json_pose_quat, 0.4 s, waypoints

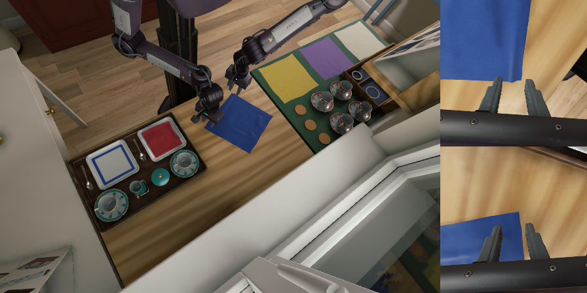R 322 -143 53, 0 0 -100, -96 -29 0, 33. L 260 64 53, 0 0 -100, -96 -29 0, 32. Base. Camera 630 -444 886, -21 30 -93, 62 78 12
{"right": {"position": [0.322, -0.143, 0.053], "rotation": [0.000, -0.802, 0.597, 0.000], "gripper": 0.033}, "left": {"position": [0.260, 0.064, 0.053], "rotation": [0.002, -0.802, 0.597, -0.001], "gripper": 0.032}, "base": [0.000, 0.000, 0.000]}

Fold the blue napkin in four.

{"right": {"position": [0.356, -0.134, 0.096], "gripper": 0.036}, "left": {"position": [0.293, 0.073, 0.096], "rotation": [0.003, -0.802, 0.597, -0.001], "gripper": 0.036}}
